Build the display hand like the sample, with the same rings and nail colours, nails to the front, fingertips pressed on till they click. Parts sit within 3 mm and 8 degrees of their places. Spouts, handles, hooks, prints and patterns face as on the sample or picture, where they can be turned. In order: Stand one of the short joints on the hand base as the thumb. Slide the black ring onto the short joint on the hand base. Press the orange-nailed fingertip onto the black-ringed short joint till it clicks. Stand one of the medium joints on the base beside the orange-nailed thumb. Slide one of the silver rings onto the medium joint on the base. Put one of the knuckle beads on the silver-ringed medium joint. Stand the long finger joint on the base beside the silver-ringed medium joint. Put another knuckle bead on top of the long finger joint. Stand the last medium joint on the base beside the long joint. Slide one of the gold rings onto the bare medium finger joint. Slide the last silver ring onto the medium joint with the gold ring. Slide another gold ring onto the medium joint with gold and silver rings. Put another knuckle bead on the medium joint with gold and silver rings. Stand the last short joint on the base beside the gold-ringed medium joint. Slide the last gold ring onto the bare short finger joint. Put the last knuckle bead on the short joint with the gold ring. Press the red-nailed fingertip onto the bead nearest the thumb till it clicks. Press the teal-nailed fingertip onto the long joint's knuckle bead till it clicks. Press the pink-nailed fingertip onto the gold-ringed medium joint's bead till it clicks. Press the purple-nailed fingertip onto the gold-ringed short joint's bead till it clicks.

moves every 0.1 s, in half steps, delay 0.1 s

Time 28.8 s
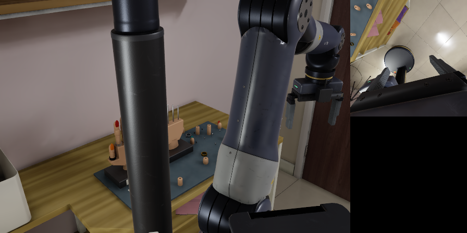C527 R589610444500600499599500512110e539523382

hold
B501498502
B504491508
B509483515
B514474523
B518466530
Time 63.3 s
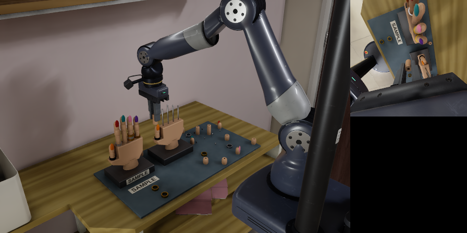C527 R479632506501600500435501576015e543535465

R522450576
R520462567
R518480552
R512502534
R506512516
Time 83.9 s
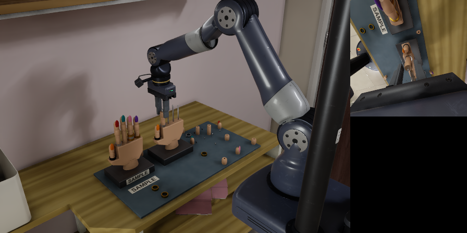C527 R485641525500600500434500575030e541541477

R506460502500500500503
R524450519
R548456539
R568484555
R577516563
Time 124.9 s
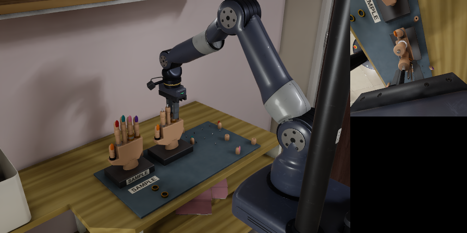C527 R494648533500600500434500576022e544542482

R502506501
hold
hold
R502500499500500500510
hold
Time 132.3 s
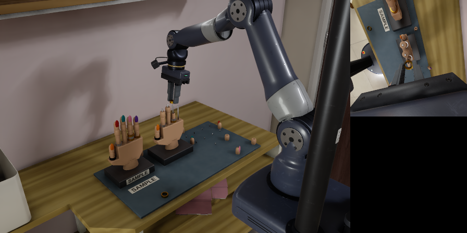C527 R494631534489599490434500575023e551537480

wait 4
R501498498
hold
hold
R502498499
hold
R502510499494500507500
R504528499485500517500
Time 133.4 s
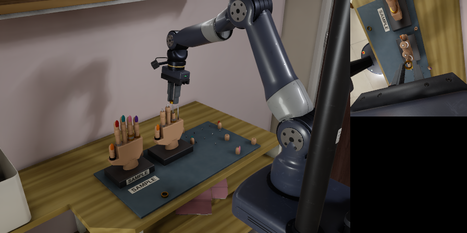C527 R494631534489599490434500576023e551537480

R506540502482500522500
R503540503482500520500
R502530501488500513500
R502518501
R501510496505500495500
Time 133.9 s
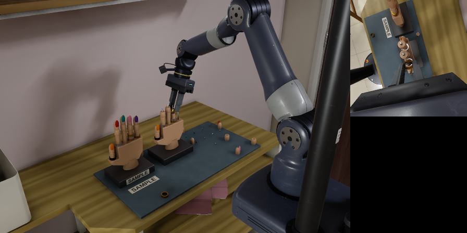C527 R495640534475594477435501576023e552541487

R500504494515500483500
R497502495518500478500
R499502498517500482500
R501504498517500482500
R502506499518500478500
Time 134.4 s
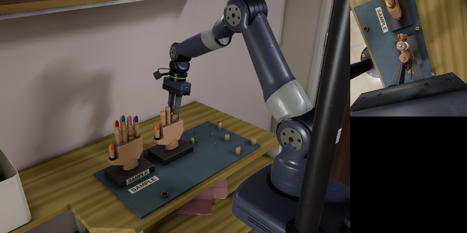C527 R494642533485598486434501576023e548541484

R502510501518500480500
R504514501511500488500
R504516499505500495500
R502516499
R502510499
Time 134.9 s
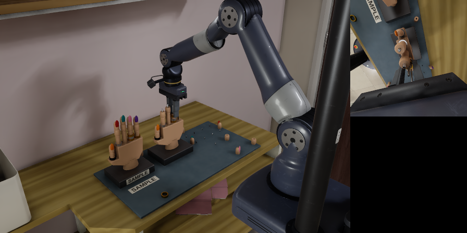C527 R494646534500600500434500575023e544541482

hold
hold
hold
R500498500500500500510
hold
hold
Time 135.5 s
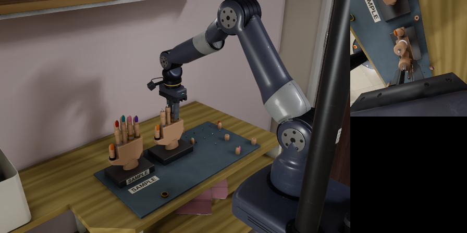C527 R494647534500600500434500575023e544542482

hold
R502488499
R502470499
R504446499
R510424503
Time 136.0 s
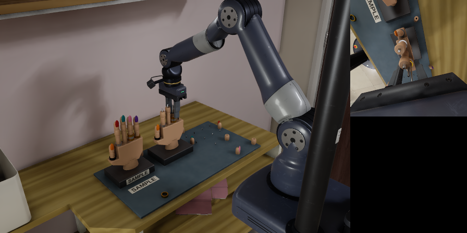C527 R494644534500600500434500575033e545541481

R532432510500500500504
R565466521
R588506529
R591532532
R589548531
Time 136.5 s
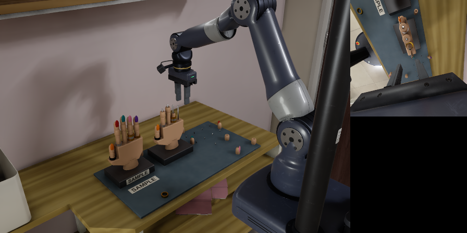C527 R506633538500600500434500575037e553535479

R585554530
R583556530
R581560529
R578564526
R576566526
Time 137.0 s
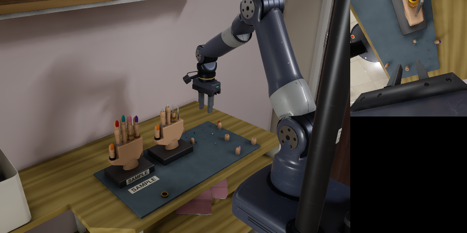C527 R529648546500600499434500575037e560537487

R572568525
R566572523
R555574518
R542570513
R527558507
